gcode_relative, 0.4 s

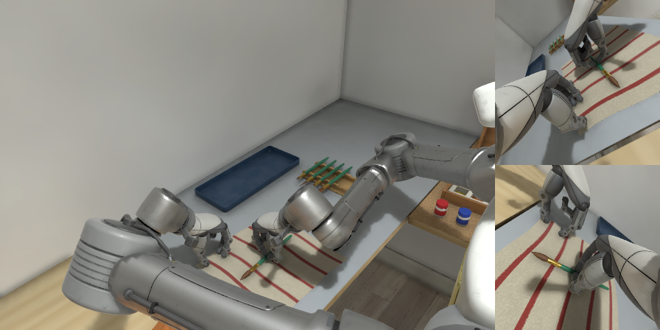R 554 -97 10, 0 0 -100, 99 -16 0, 0, tips 18 40 122, 19 60 123, 7 48 70, -11 46 62. L 655 -8 16, 0 0 -100, 7 100 0, 32, tips 15 -27 134, 26 -75 135, 6 -75 135, -11 -43 72. Base. Camera 91 482 747, 56 -63 -54, -76 -64 -5

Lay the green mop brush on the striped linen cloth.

T1 G91 G1 X0.7 Y-10.0 Z31.8 A-0.1 B-0.3 C0.0 S0.5
T1 M100 (thumb) 0.0 -5.6 1.3
T1 M100 (index) -0.4 4.1 1.1
T2 G91 G1 X-0.1 Y0.1 Z-0.5 A0.0 B0.0 C0.0 S31.9
